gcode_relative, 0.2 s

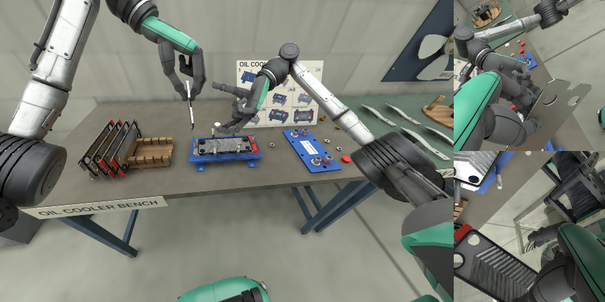R 500 -95 1096, -1 100 0, -57 -1 -82, 96, tips 15 -10 124, 24 104 125, 6 104 126, -10 40 66, -21 39 59. L 479 -22 1149, -21 -3 -98, 11 99 -5, 0, tips 17 -39 124, 24 -54 125, 9 -51 125, -10 -43 56, -22 -42 51. Base. Head -14 37. Camera 141 -21 1296, 69 -19 -70, -24 -97 3

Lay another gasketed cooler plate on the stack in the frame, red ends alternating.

M100 (base) 28.4 -0.6 0.0
